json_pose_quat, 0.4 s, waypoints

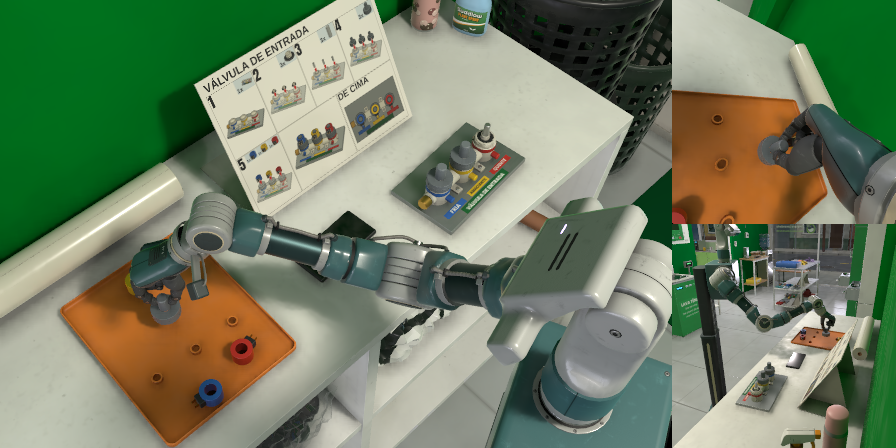R 681 -100 983, 1 0 -100, 89 45 1, 5, tips 15 32 124, 16 60 125, 7 44 68, -10 40 61, -21 39 55. Base. Camera 147 392 2127, 23 -54 -81, -91 -41 1
{"arm": {"position": [0.681, -0.100, 0.983], "rotation": [0.005, 0.524, 0.852, 0.005], "gripper": 0.005, "thumb": [0.015, 0.032, 0.124], "index": [0.016, 0.060, 0.125], "middle": [0.007, 0.044, 0.068], "ring": [-0.010, 0.040, 0.061], "little": [-0.021, 0.039, 0.055]}, "base": [0.000, 0.000, 0.000]}

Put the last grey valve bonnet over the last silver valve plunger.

{"arm": {"position": [0.635, -0.168, 1.020], "rotation": [0.005, 0.564, 0.826, 0.004], "gripper": 0.000, "thumb": [0.017, 0.045, 0.120], "index": [0.017, 0.048, 0.121], "middle": [0.007, 0.044, 0.064], "ring": [-0.010, 0.041, 0.057], "little": [-0.021, 0.040, 0.052]}}
